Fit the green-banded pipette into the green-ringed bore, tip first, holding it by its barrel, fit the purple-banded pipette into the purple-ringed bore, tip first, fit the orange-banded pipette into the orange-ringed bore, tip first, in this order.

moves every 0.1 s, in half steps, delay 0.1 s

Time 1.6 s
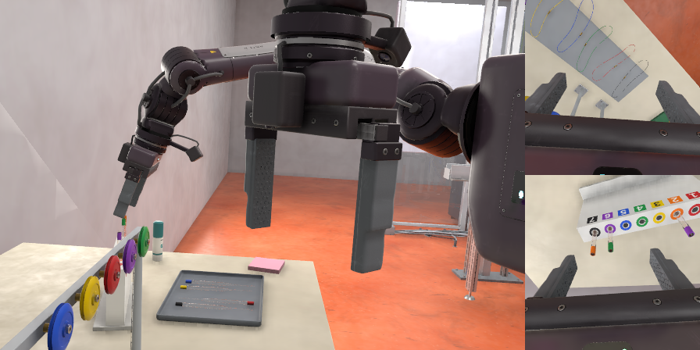C508 R433559481466594499504500400086e529476497 L507529338500600500560500420110e591445336

hold
R503498500501500502497
hold
R504496499500500500497
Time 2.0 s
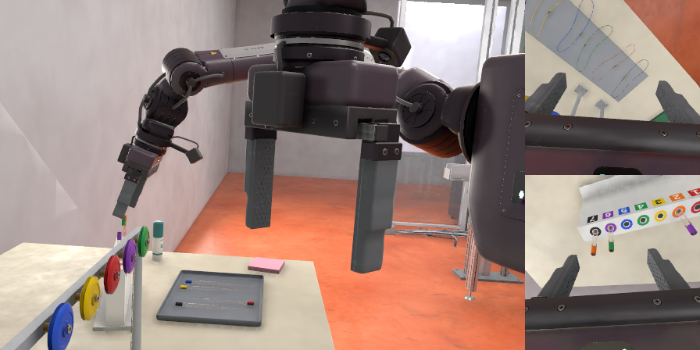C508 R433559481466594499503500400080e529476497 L507529338500600500560500420110e591445336

hold
R504498499500500500497
hold
R504498499500500500497
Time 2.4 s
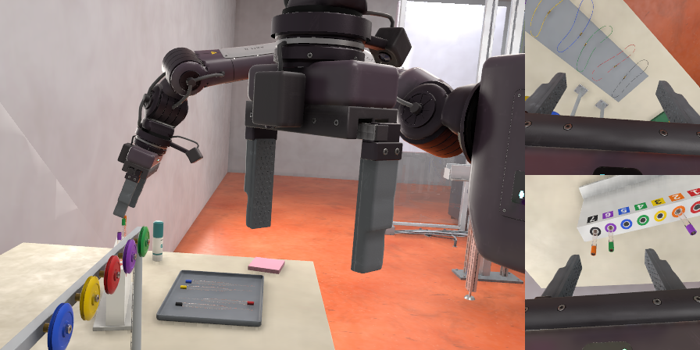C508 R433559481466594499503500400077e529476497 L507529338500600500560500420110e591445336

hold
R504498502500500500497
hold
R504498499500500500497
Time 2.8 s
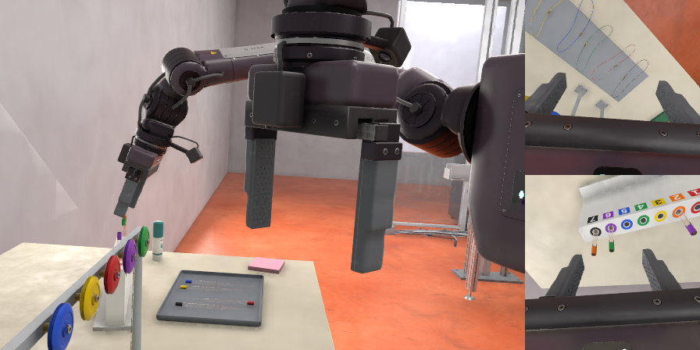C508 R433559481466594499503500400068e529476497 L507529338500600500560500420110e591445336

hold
R504498499500500500497
hold
R503496500501500502497
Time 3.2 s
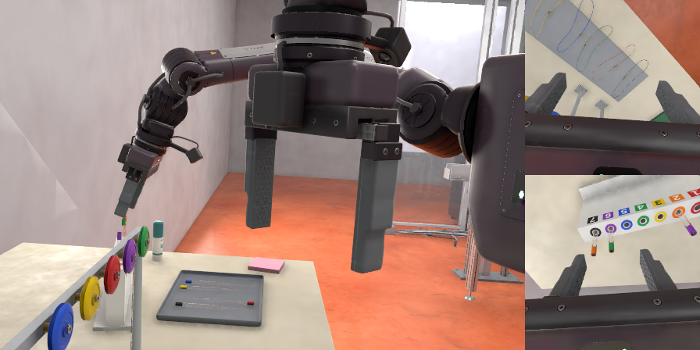C508 R433559481466594499503500400062e528476497 L507529338500600500560500420110e591445336

hold
R504496499498500501497
R504498499
R503498500500500500497
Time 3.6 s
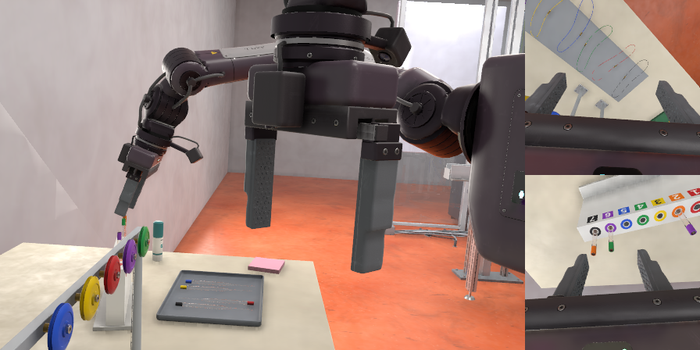C508 R433559481466594499503500400059e529476497 L507529338500600500560500420110e591445336

hold
R504498499500500500497
hold
R506498501500500500497
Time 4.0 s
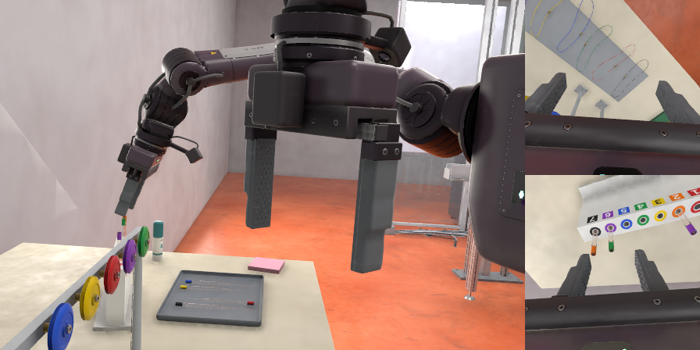C508 R433559481466594499503500400053e529476497 L507529338500600500560500420110e591445336

hold
R503496500500500500497
hold
R504498499501500502497
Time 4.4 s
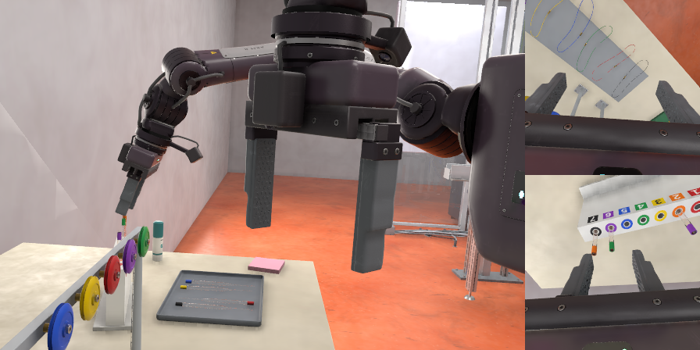C508 R433559481466594499503500400047e528476497 L507529338500600500560500420110e591445336

hold
R504498499500500500497
hold
R503498500500500500497
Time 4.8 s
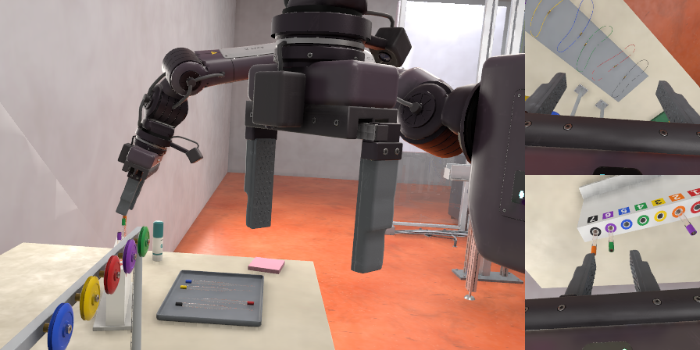C508 R433559481466594499503500400038e529476497 L507529338500600500560500420110e591445336

hold
R504498499500500500497
hold
R504496499500500500497
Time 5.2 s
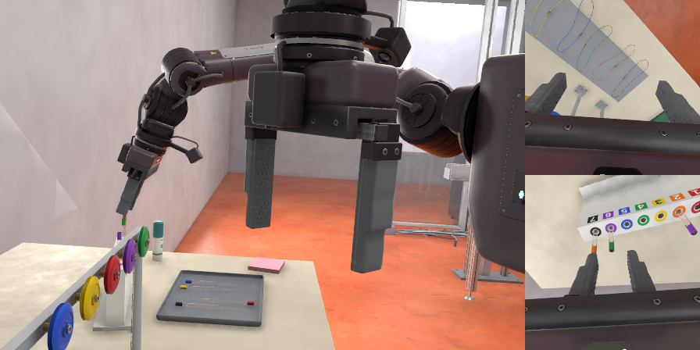C508 R433559481466594499503500400032e528476497 L507529338500600500560500420110e591445336

hold
R504498499500500500497
hold
R503498500500500503497
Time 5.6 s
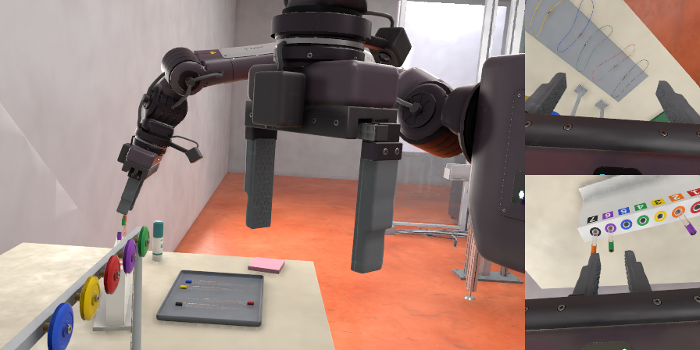C508 R433559481466594499503500400026e528476497 L507529338500600500560500420110e591445336

hold
R506496501500500500497
hold
R503498500500500500497
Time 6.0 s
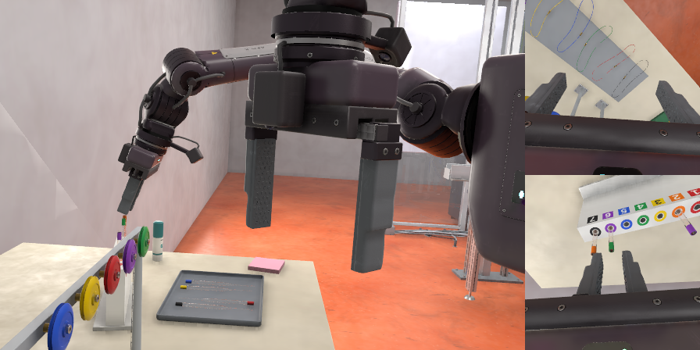C508 R433559481466594499503500400020e529476497 L507529338500600500560500420110e591445336

hold
R504498499500500500497
hold
R504498499500500500497
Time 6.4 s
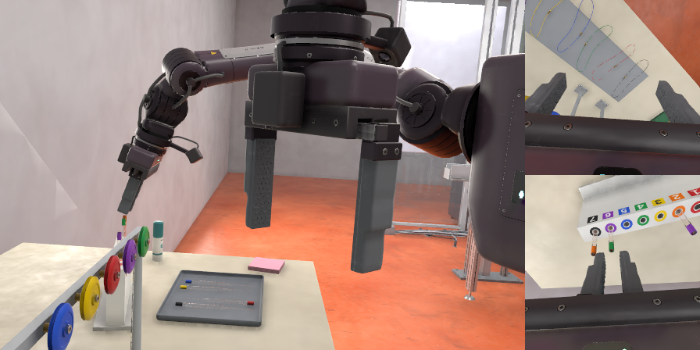C508 R433559481466594499503500400014e529476497 L507529338500600500560500420110e591445336

R503504500
R504516502
R506532501
R506542501
